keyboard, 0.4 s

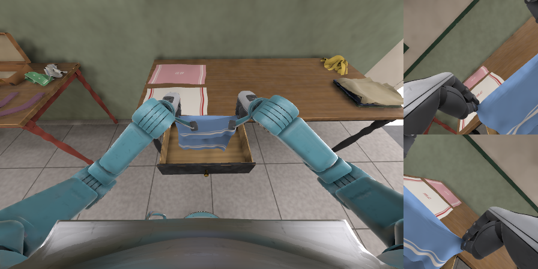R 142 374 365, -1 95 31, -3 -31 95, 0, tips 15 31 124, 21 45 124, 4 43 124. L -93 374 359, -1 95 32, 2 32 -95, 0, tips 13 -42 123, 22 -47 124, 5 -43 123. Base. Head 0 55. Camera 1400, 0 82 57, 100 0 0

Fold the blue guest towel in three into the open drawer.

R> d3 f36 s23 k1 L> d4 f37 s24 k1
